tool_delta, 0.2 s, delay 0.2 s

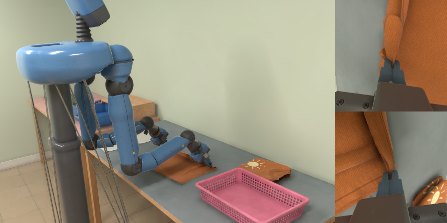R 171 724 1628, 48 80 36, 64 -60 48, 4. L -39 707 1862, 48 80 36, -64 60 -48, 4. Base. Camera 759, -2 25 97, 100 6 0

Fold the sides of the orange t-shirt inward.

R501487502487500500496 L499527505514501500502 B500500500
